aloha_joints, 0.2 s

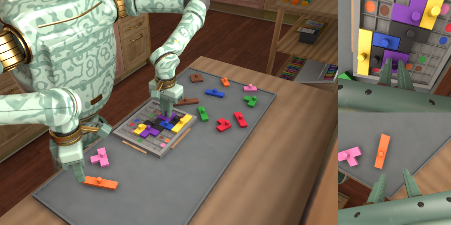R joints 120 66 -112 118 -116 99 -32, 445 -315 916, 0 0 -100, 78 -62 0, 34. L joints 108 24 -110 110 114 -85 21, 439 70 846, -1 0 -100, -100 -1 1, 12. Torso joints 247. Base. Camera 929 -578 1491, -47 63 -62, 82 57 -3
[1.878, 0.411, -1.916, 1.920, 1.991, -1.485, 0.361, 0.11, 2.094, 1.153, -1.952, 2.058, -2.023, 1.723, -0.553, 0.31, 0.247, 0.000, 0.000, 0.000]

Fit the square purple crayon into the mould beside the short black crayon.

[1.866, 0.409, -1.920, 1.915, 1.976, -1.478, 0.360, 0.09, 2.094, 1.153, -1.952, 2.058, -2.023, 1.722, -0.553, 0.31, 0.247, 0.000, 0.000, 0.000]
